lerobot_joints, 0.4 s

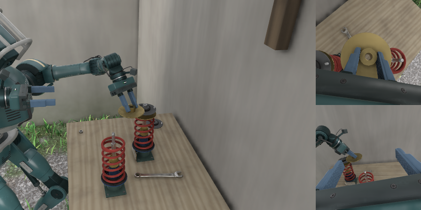R joints 66 62 -13 137 -108 66 32, 406 -183 517, 84 54 -7, 55 -83 11, 110. L joints 98 27 -69 82 -102 84 27, 601 80 365, 51 -27 -82, -47 -89 0, 33. Torso joints 301. Base. Camera 946 -961 1005, -19 85 -49, 97 25 6
{"right_j1.pos": 66.5, "right_j2.pos": 62.0, "right_j3.pos": -13.0, "right_j4.pos": 137.1, "right_j5.pos": -107.7, "right_j6.pos": 66.3, "right_j7.pos": 31.8, "right_grip.pos": 100, "left_j1.pos": 98.2, "left_j2.pos": 26.8, "left_j3.pos": -68.8, "left_j4.pos": 81.7, "left_j5.pos": -102.4, "left_j6.pos": 84.2, "left_j7.pos": 26.5, "left_grip.pos": 30, "t1.pos": 301.5, "forward.pos": 0.0, "left.pos": 0.0, "turn_left.pos": 0.0}

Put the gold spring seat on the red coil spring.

{"right_j1.pos": 66.5, "right_j2.pos": 62.0, "right_j3.pos": -12.9, "right_j4.pos": 137.1, "right_j5.pos": -107.7, "right_j6.pos": 66.3, "right_j7.pos": 31.9, "right_grip.pos": 100, "left_j1.pos": 97.6, "left_j2.pos": 18.3, "left_j3.pos": -71.1, "left_j4.pos": 85.0, "left_j5.pos": -105.7, "left_j6.pos": 83.3, "left_j7.pos": 36.3, "left_grip.pos": 0, "t1.pos": 301.6, "forward.pos": 0.0, "left.pos": -0.1, "turn_left.pos": 0.0}
